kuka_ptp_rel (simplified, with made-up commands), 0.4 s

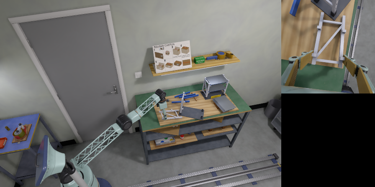R joints 5 -80 5 -3 -99 25, -1094 121 78, -9 6 -99, 52 86 0, 126. Torso joints 22. Base. Camera -72 997 1678, -46 -57 -68, -73 68 -8

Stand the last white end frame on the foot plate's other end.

PTP_REL {A1 -0.17, A2 2.51, A3 -1.37, A4 -1.90, A5 3.57, A6 0.04}
GRIP(121.4)
